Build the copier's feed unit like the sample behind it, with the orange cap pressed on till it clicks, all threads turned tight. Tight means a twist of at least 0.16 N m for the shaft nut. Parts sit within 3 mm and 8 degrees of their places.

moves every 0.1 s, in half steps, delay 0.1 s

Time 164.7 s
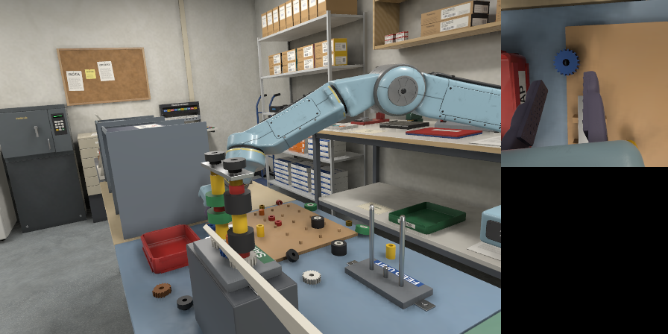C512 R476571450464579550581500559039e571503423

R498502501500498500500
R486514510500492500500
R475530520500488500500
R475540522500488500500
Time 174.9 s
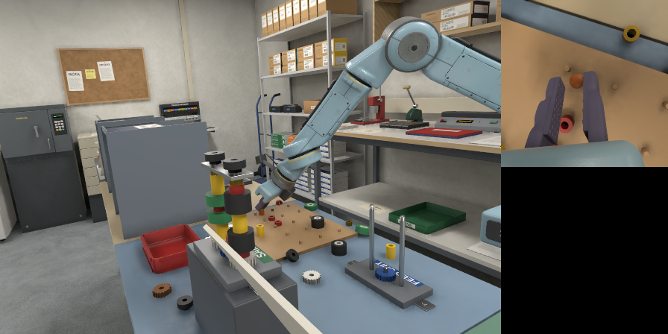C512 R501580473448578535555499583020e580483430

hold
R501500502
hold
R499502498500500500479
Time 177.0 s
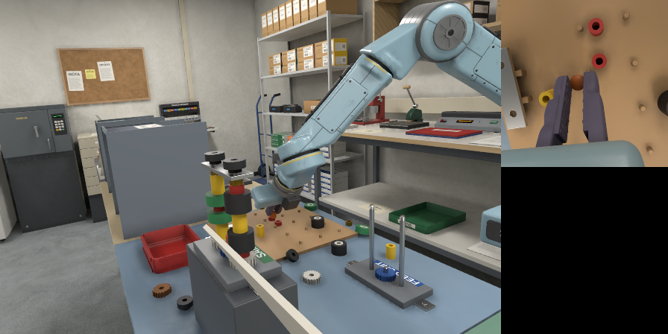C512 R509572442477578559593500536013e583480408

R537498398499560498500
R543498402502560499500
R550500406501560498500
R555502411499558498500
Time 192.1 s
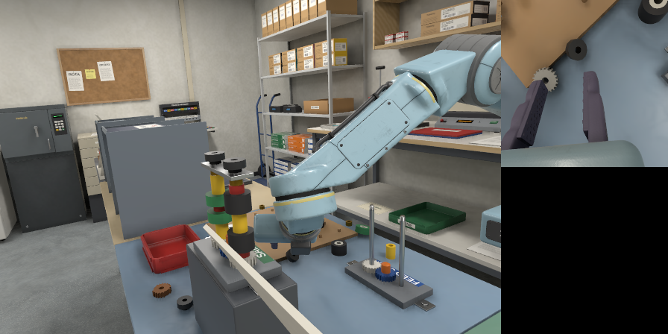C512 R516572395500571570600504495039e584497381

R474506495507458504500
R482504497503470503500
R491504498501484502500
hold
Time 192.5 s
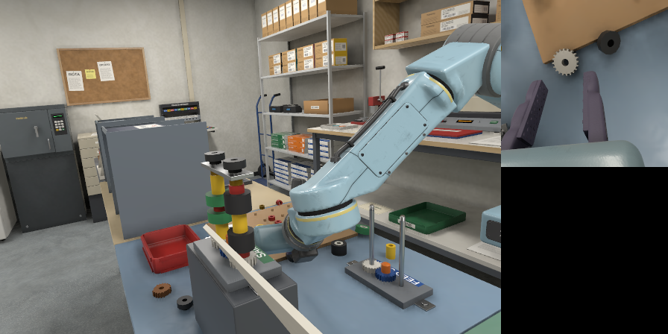C512 R510574394476567570596506527039e586494379

R500500500
hold
R497500503
R490510517
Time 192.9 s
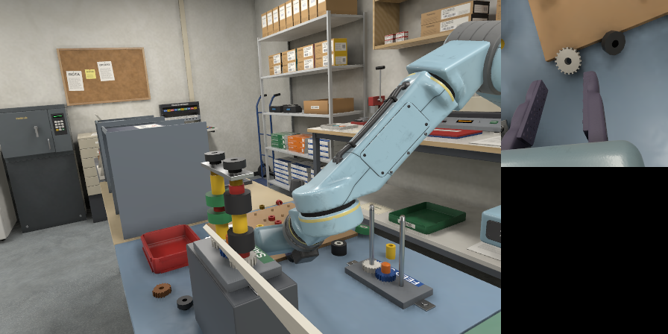C512 R509574394474567570595506529039e587493379

R484522530499502498500
R482532532
R487534527
R492528515
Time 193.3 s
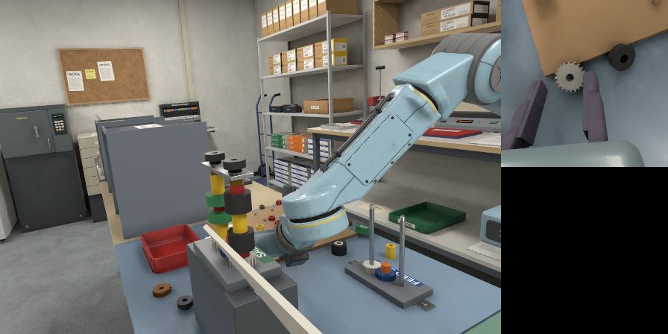C512 R506579400476567570596505528039e584497381

R496522509
R499512502
hold
R500500500
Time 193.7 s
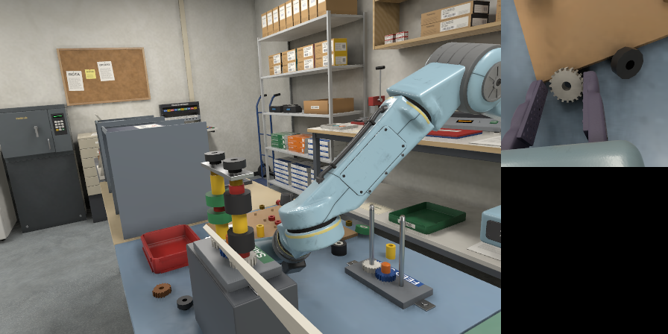C512 R505583401475567570596505529039e582500382

hold
R500500500500500500461
R500500500
hold
hold
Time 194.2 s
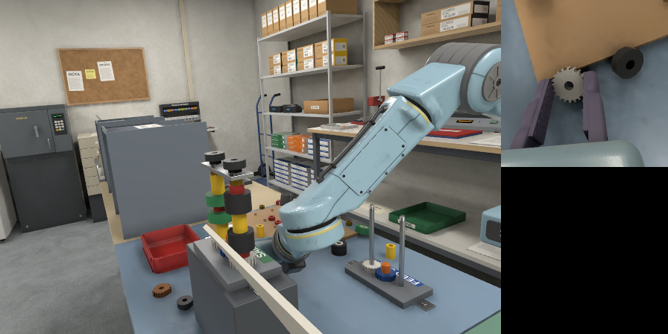C512 R505583401475567570596505529030e582500382

hold
hold
hold
hold
R503476497
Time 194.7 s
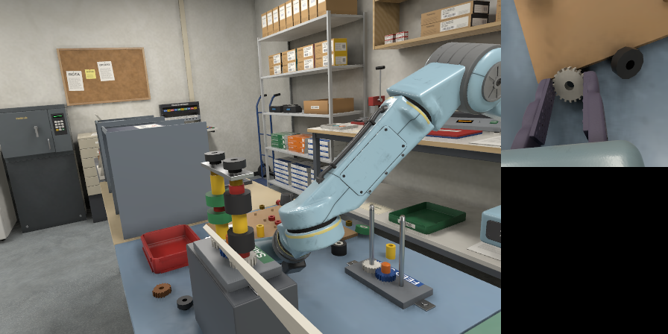C512 R505583401475567570596505529029e582500382

R512452490499500498500
R535438475495498497500
R558438464492498494500
R577432455490498495500
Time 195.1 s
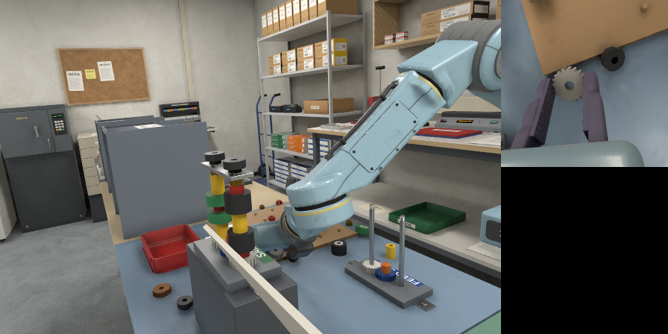C512 R510573398476569568595505529029e585492382

R584430453488498493500
R586430450488498493500
R587430450488500493500
R591436449487500491500
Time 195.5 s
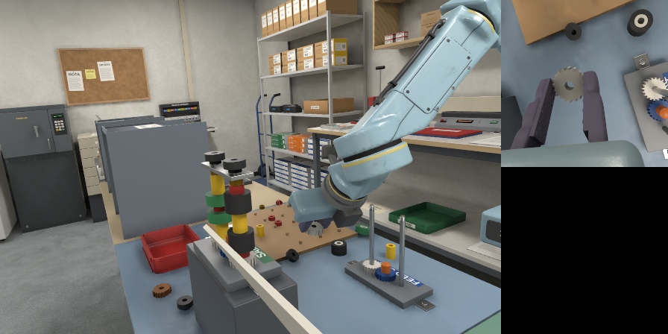C512 R528558388478576561595503531029e599473382

R595444447487498491500
R598458444487498491500
R602474441487498491500
R587490450488500493500
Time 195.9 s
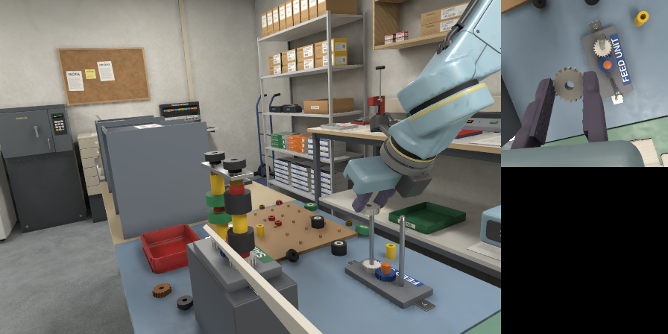C512 R549547376481583553595501532029e613458384

R568500462490500495500
R538504479
R512502492
hold
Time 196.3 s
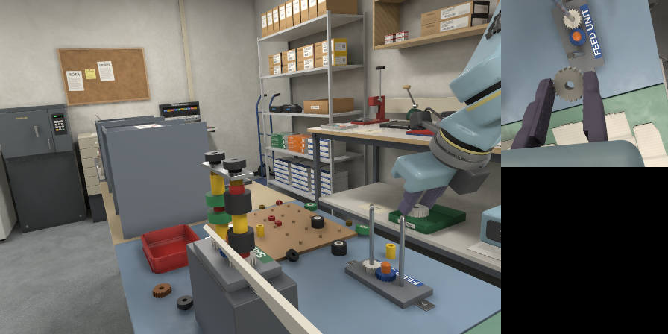C512 R561547369484586548595500532029e620453385

hold
R494504523500502500500
R487510541
R487512535498502499500
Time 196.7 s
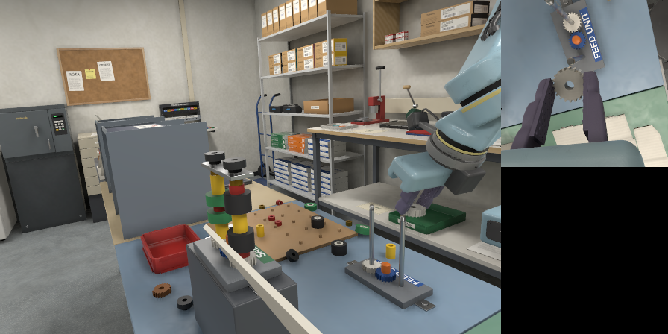C512 R560548372484586548595500531029e620453385

R494512516
R499514504
R500516500
R500516500
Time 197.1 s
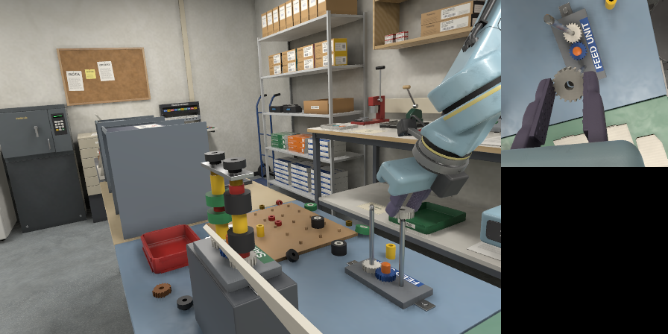C512 R559551376485587547595499531029e618453387

R500518500
R502532499
R501550498
R499564498
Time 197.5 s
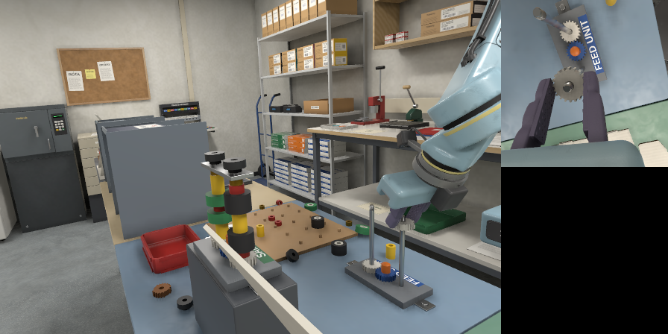C512 R559556376485587548595499531029e616455385

R499568498
R499570498
R499568498
R501558498
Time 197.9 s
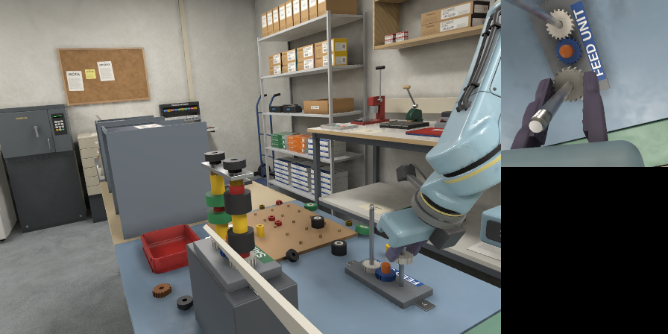C512 R559571376485587548595499531029e610462381

R502546499
R502534499
R499524498
R499512498
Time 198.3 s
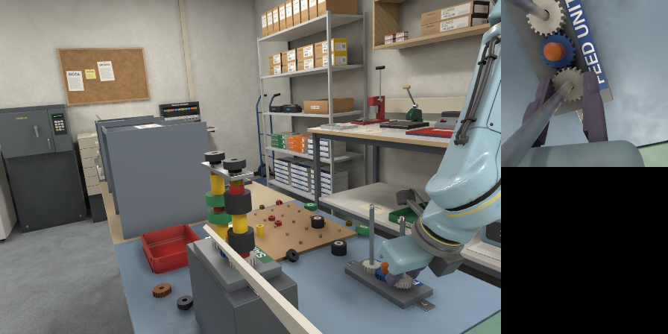C512 R559580376485587548595499531029e606469377

hold
hold
R500500500
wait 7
R500500500500500500510
R500500500500500500505
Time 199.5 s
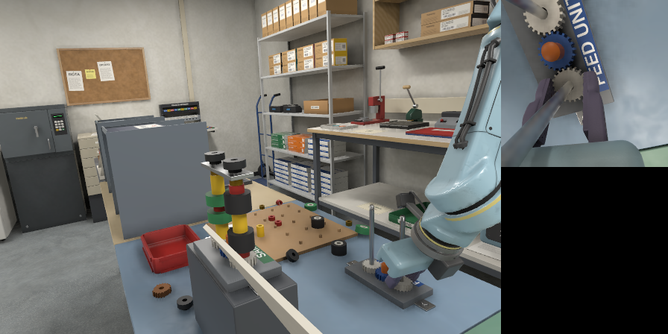C512 R559581376485587548595499531029e606469376

hold
hold
hold
hold
R505484488
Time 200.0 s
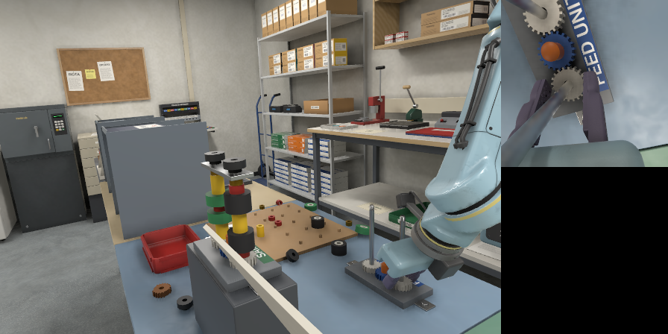C512 R559581376485587548595499531035e606469376

R514466475
R536454475500498500500
R557454490500494500489
R572460527500492500500
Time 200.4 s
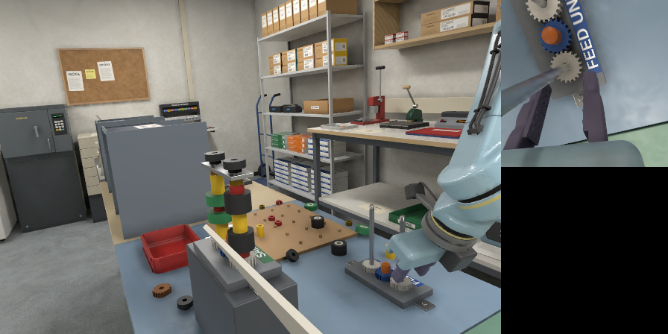C512 R563575372485587548595499531035e610465376

R573474566500490500500
R543490600500488500500
R508502612500488500500
R468510599500490500500
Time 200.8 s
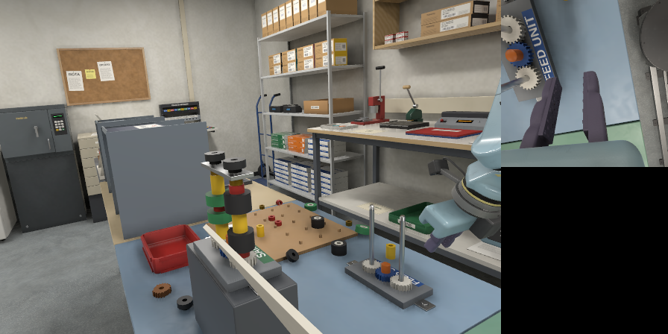C512 R576569387480587546592500540024e620453386

R450510573500492500500
R463508538502494499500
R485502513
hold
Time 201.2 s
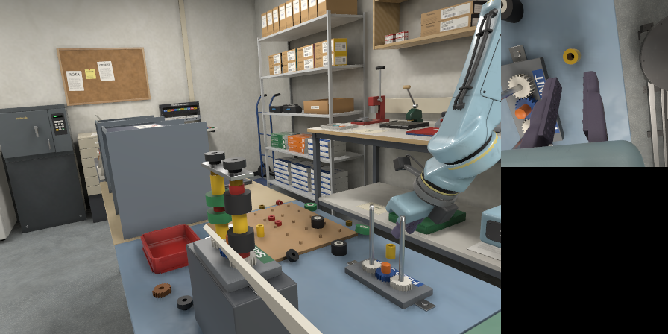C512 R569571400478587545589499545024e616454389

hold
R491516513
R484532523
R483542521498502499500
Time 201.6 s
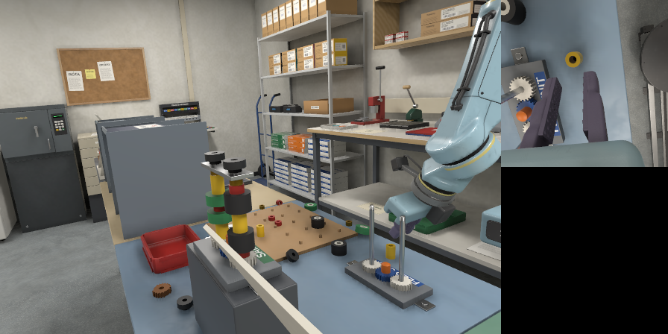C512 R567573402478586545589500545024e613456388

R489538513
R494532508
R499524502
R502512499
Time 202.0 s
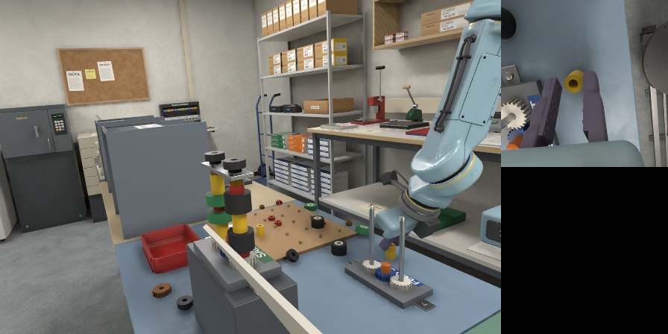C512 R565580405479587544590499544024e608461387

R500504500
hold
hold
R500500500500500500476
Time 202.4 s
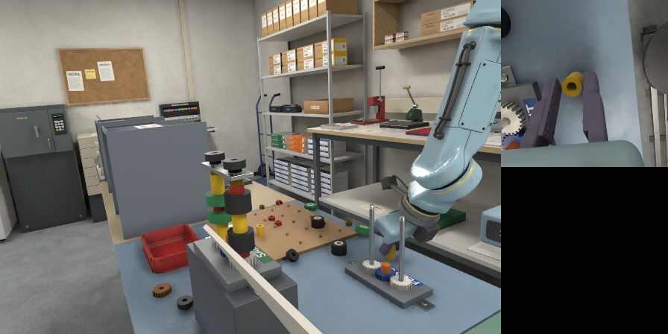C512 R565582405479587544590500544024e608462385

hold
hold
hold
hold
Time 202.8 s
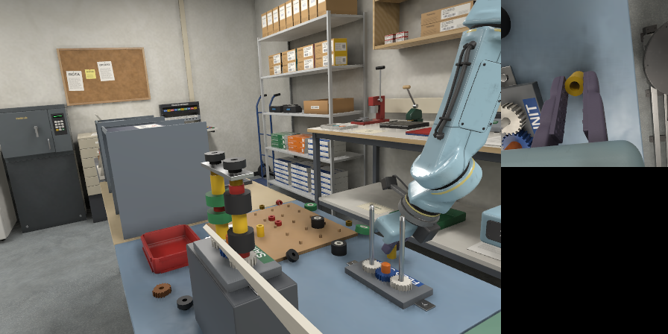C512 R565582405479587544590500544016e608462385

hold
hold
hold
R501472498500502500500
R502444493500506500500
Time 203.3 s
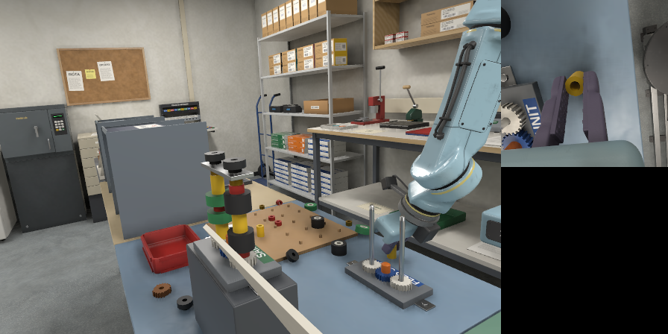C512 R565581405479587545590499544015e608462385

R505422482500524500500
R509410466502544499500
R512402455502556499500
R508402450500560500500
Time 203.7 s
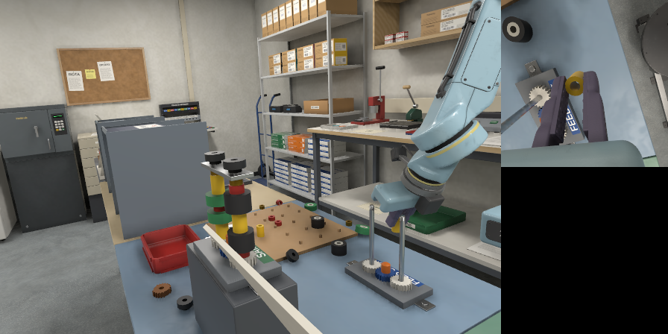C512 R567564400489587549597500523015e615453392

R489412449499562498500
R470432454499564498500
R445456460499564498500
R427476465499560498500
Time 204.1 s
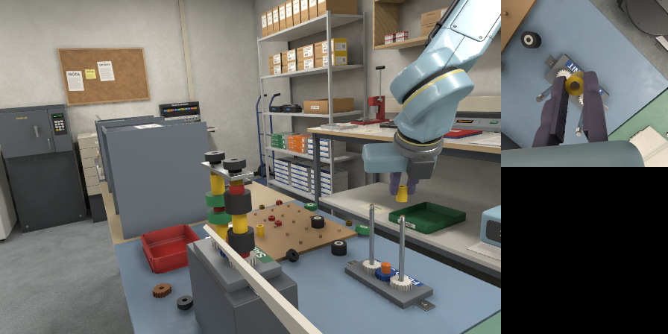C512 R563546389512587548597500477015e617452393

R423492472501552498500
R434502482502538499500
R462504492501520502500
R487502499
